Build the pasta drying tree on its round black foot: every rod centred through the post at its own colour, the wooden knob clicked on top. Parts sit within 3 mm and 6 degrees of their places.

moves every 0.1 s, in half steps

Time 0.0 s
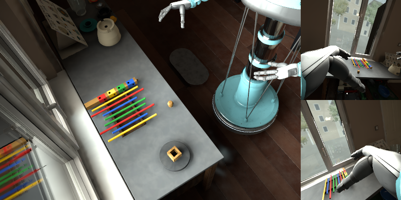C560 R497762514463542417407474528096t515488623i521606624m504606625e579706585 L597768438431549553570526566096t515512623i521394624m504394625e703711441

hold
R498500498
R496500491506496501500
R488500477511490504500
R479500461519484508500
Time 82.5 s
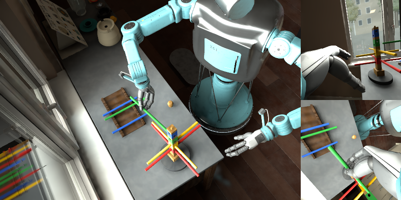C560 R460787407473573437559564549007t515535624i525556625m506557625e450750489 L556800362424565506548549572096t515512623i521394624m504394625e668760401

R518502483
hold
Rt502514495m500495498
R500500502
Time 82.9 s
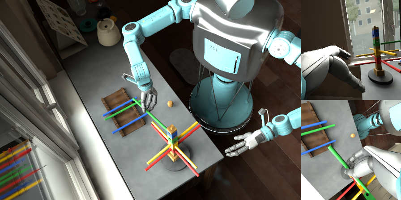C560 R462787405473573437559564549007t515535624i525556625m506557625e451750487 L556800362424565506548549572096t515512623i521394624m504394625e668760401

hold
hold
hold
R500500498500504500500
R503498496500506500500
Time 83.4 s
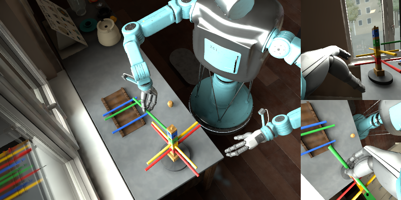C560 R462787405473573437560564548007t515535624i525556625m506558625e451750487 L556800362424565506548549572096t515512623i521394624m504394625e668760401

R503498496502508500500
R502498498502508500500
R503498496
R505498495500502502500
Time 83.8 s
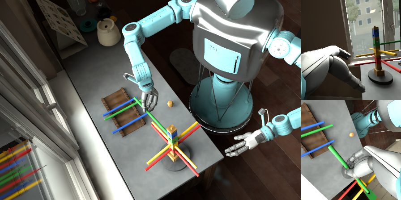C560 R463787404470573439562564546007t515535624i525556625m506558625e451749486 L556800362424565506548549572096t515512623i521394624m504394625e668760401

R506500493
R506500493
R506500489
R509500488
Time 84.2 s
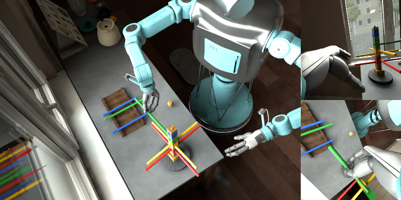C560 R464787402469573439562564546007t515535624i525556625m506558625e452749484 L556800362424565506548549572096t515512623i521394624m504394625e668760401

hold
R502500498
hold
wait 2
R497500505
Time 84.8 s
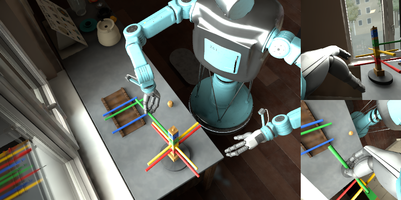C560 R465787402469573439561564546007t515536624i525556625m506558625e453749483 L556800362424565506548549572096t515512623i521394624m504394625e668760401

R491500512
R487500516
R487500516
hold
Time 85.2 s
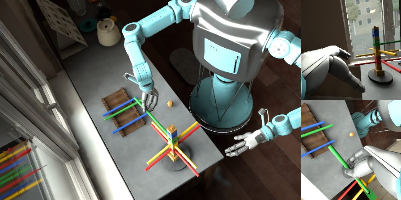C560 R463787404469573439561564546007t515536624i525556625m506558625e451749486 L556800362424565506548549572096t515512623i521394624m504394625e668760401

R497500504
Rt503513496
hold
hold
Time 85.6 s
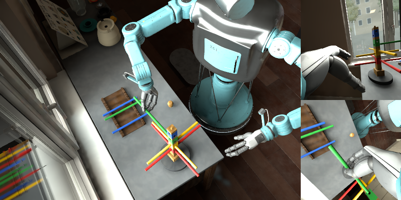C560 R462787405469573439561564546007t516535624i525556625m506558625e451749487 L556800362424565506548549572096t515512623i521394624m504394625e668760401

hold
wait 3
R500500498500498498500
R503498496498496498500
R506498493
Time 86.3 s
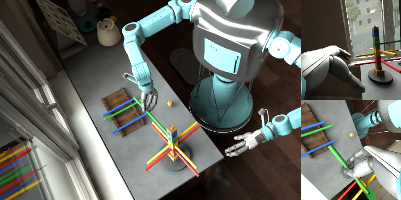C560 R463786404470573438561564546007t516535624i525556625m506558625e451750487 L556800362424565506548549572096t515512623i521394624m504394625e668760401

R511500488
R511500486
R511500486
R508500491
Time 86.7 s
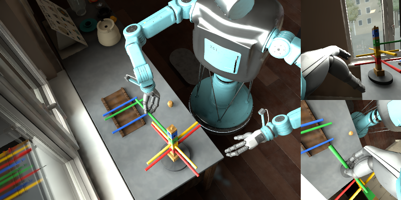C560 R465787401471573438561564546007t516535624i525556625m506558625e453749484 L556800362424565506548549572096t515512623i521394624m504394625e668760401

hold
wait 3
R501500496
R504500493
R506500493
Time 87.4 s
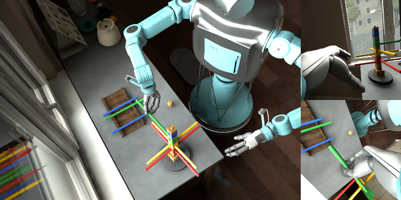C560 R465787401470573438561564546007t516535624i525556625m506558625e453749483 L556800362424565506548549572096t515512623i521394624m504394625e668760401

R506500493
hold
hold
hold
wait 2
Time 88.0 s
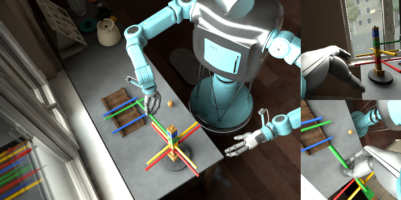C560 R466787400470573438561564546007t516535624i525556625m506558625e454749482 L556800362424565506548549572096t515512623i521394624m504394625e668760401

R513498484
R527498469
R538500453
R544500446
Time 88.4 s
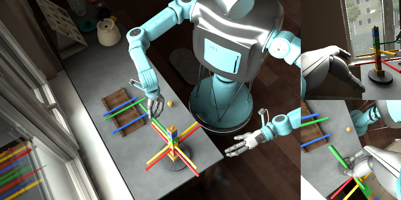C560 R471787394470573439561564546007t516535624i525556625m506558625e458749476 L556800362424565506548549572096t515512623i521394624m504394625e668760401

R547498442500500502500
R547498440e555480444
R547500440
R544500444
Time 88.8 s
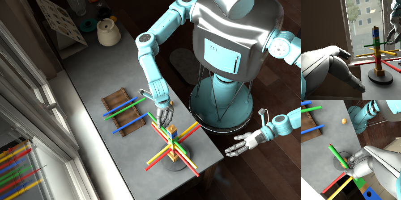C560 R481786381470573439561564547007t516535624i525556625m506558625e470746464 L556800362424565506548549572096t515512623i521394624m504394625e668760401

R535500458
R522498472
R511498486
hold
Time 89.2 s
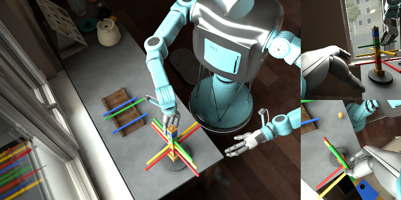C560 R486786375470573439561564547007t516535624i525556625m506558625e479745458 L556800362424565506548549572096t515512623i521394624m504394625e668760401

R500500500
hold
hold
Rt501513496i497493498
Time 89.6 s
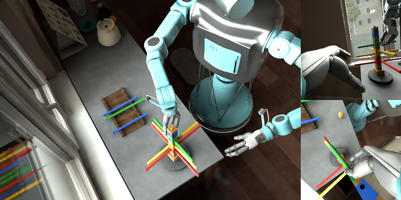C560 R486786375470573438561564546007t516535624i525556625m506558625e479745458 L556800362424565506548549572096t515512623i521394624m504394625e668760401

hold
hold
R502500498
R503500496
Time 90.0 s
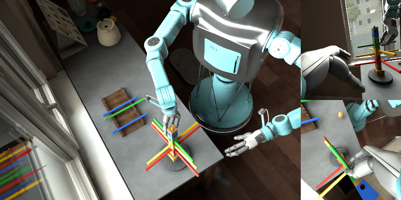C560 R487787374470573438561564546007t515536624i523557626m506558625e479745458 L556800362424565506548549572096t515512623i521394624m504394625e668760401

R503498496
R500498498
hold
hold
hold
